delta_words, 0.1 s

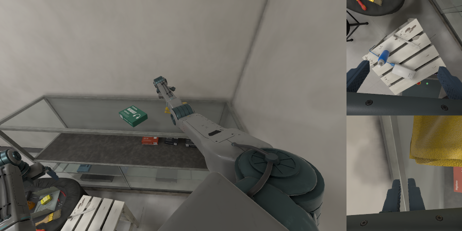R -68 520 903, 11 83 55, -10 56 -82, 12. L -625 626 251, 0 100 0, 75 0 67, 110. Camera 1617, 0 62 78, 100 0 0

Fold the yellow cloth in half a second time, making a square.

R left 16 up 8 near 38 tipnear 9 cw 3 tipright 5 open 37 L left 1 tipaway 0
